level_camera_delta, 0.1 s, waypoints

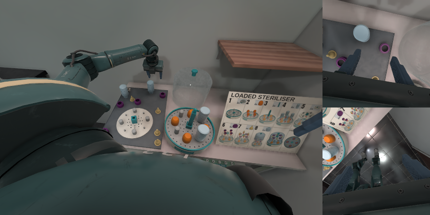R 394 239 97, 0 100 0, 80 0 -59, 110. L -40 396 620, 6 94 34, 99 0 -16, 66. Base. Head 36 49. Camera 597, 0 75 66, 100 0 0

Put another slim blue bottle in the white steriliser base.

R500500500 L475524541500499500500 B500500500 E498499
